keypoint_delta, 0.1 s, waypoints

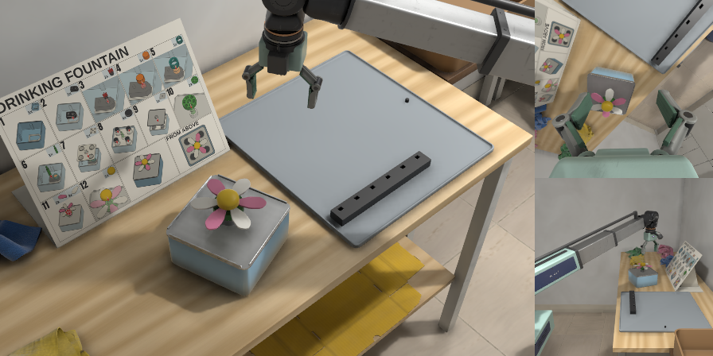R 28 834 986, 0 100 0, 97 0 -24, 96. Base. Camera 1109, 0 72 69, 100 0 0

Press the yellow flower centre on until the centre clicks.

done
